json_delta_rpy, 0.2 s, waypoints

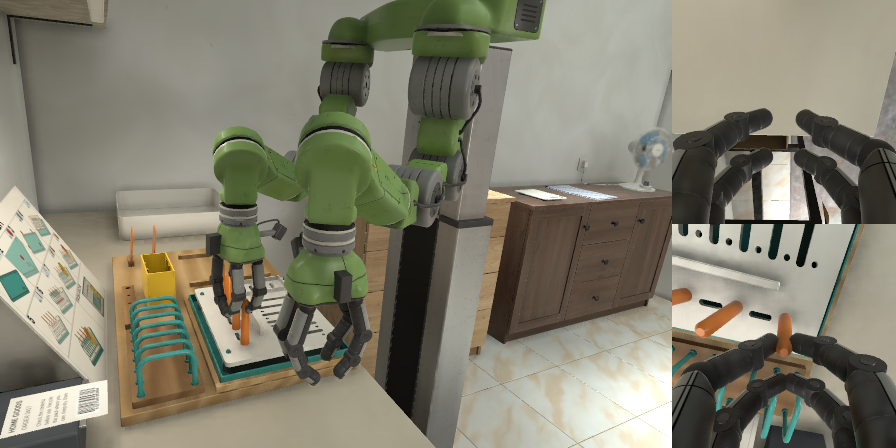R 476 210 917, 2 -1 -100, -26 97 -1, 6, tips 19 -10 146, 18 11 146, -18 6 145, -18 -4 146. L 437 460 956, 0 0 -100, -100 1 0, 18, tips 18 16 146, 18 -17 147, -18 -17 147, -18 17 147. Base. Camera 653 882 1274, -45 -85 -28, -89 45 7

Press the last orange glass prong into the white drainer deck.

{"right": {"position": {"x": 0.0, "y": -0.4, "z": -2.5}, "rotation": {"roll": 0.4, "pitch": 0.5, "yaw": 0.3}, "grip": 0.00, "thumb": {"thumb_x": 0.0, "thumb_y": 22.4, "thumb_z": -12.4}, "index": {"index_x": 0.0, "index_y": -32.4, "index_z": -19.3}, "middle": {"middle_x": 0.0, "middle_y": -30.8, "middle_z": -20.3}, "ring": {"ring_x": 0.0, "ring_y": 31.5, "ring_z": -21.3}}, "left": {"position": {"x": 0.6, "y": 0.1, "z": -0.4}, "thumb": {"thumb_x": 0.0, "thumb_y": -0.1, "thumb_z": 0.0}, "index": {"index_x": 0.0, "index_y": 0.5, "index_z": -0.9}, "middle": {"middle_x": 0.0, "middle_y": 0.4, "middle_z": -0.9}, "ring": {"ring_x": 0.0, "ring_y": -0.3, "ring_z": 0.0}}, "base": {"forward": 0.1, "left": 0.0, "turn_left": 0.0}}
